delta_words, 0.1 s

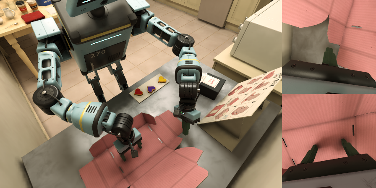R -64 739 266, 10 99 -12, -78 0 -62, 80. L 187 696 342, 3 88 -48, -57 41 71, 0. Base. Camera 1555, -2 77 64, 100 3 0

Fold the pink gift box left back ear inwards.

R left 1 down 14 away 2 tipaway 0 open 1 L right 5 down 24 near 17 tipright 1 open 4 B500500500
